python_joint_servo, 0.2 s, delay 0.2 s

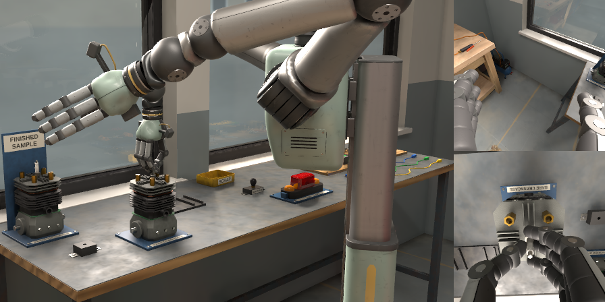R joints 115 42 -119 110 -73 12 100, 508 -236 218, 0 0 -100, 57 82 0, 5, tips 0 -11 145, 23 2 144, 0 12 148, -23 2 144. L joints 42 139 -42 141 -12 -1 -146, 470 420 470, 86 -7 -50, -8 -100 0, 126, tips 0 76 145, 23 -74 147, 0 -74 147, -23 -74 147. Torso joints 768. Base. Camera -1 1462 661, 16 -96 -22, -99 -17 1
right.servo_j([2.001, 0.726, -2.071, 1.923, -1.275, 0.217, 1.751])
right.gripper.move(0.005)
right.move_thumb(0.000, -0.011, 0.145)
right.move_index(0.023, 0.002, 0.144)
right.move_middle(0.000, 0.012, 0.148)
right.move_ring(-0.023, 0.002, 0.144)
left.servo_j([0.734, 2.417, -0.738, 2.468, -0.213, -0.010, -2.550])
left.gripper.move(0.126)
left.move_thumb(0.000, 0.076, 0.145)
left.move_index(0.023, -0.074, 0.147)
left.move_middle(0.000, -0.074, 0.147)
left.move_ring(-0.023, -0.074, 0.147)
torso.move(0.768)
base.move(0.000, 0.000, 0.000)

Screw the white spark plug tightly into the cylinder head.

right.servo_j([1.969, 0.734, -2.026, 1.912, -1.307, 0.202, 2.538])
right.gripper.move(0.004)
right.move_ring(-0.023, 0.003, 0.144)
left.servo_j([0.731, 2.416, -0.734, 2.467, -0.214, -0.011, -2.548])
